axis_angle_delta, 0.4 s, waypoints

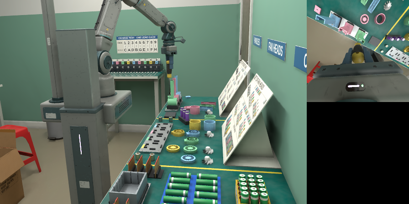R 424 -296 1060, 0 -1 -100, -84 -54 1, 31. Base. Camera -1285 -549 1285, 95 20 -24, 20 -98 -4

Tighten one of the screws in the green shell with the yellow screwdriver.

position: 0.1 0.4 0.0; rotation: 0.00 0.00 1.00 54.8; gripper: 0.0
base: 0.0 0.0 0.0
